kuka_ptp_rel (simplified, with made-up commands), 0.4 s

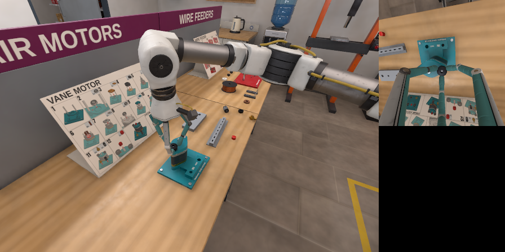R joints 97 27 -83 68 -97 105 169, 643 -140 975, -2 -16 -99, 64 76 -13, 24, tips 0 -19 199, 16 10 199, -16 9 199. Torso joints 310. Base. Camera 442 228 1377, 29 -74 -61, -92 -40 4

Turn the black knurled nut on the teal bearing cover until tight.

PTP_REL {A1 0.70, A2 -0.07, A3 -1.10, A4 -0.34, A5 1.11, A6 -0.36, A7 -48.39}
GRIP(30.6)
SET_thumb({thumb_x 0.0, thumb_y -5.0, thumb_z 0.2})
SET_index({index_x 5.8, index_y 3.1, index_z 0.3})
SET_middle({middle_x -4.9, middle_y 3.3, middle_z 0.2})
